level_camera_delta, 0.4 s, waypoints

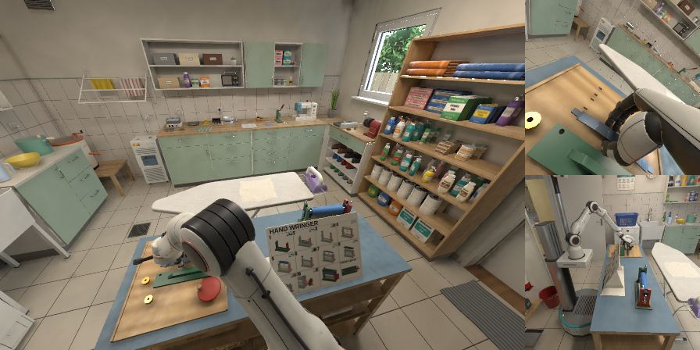R -376 783 498, 0 100 0, -25 0 97, 31, tips 22 40 177, 33 92 178, 9 93 178, -14 57 93, -31 55 85. Base. Camera 816, 0 53 85, 100 0 0

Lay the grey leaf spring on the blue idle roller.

R500501500500500500493t500506500i500494500m500494500r500500500l500500500 B500500500
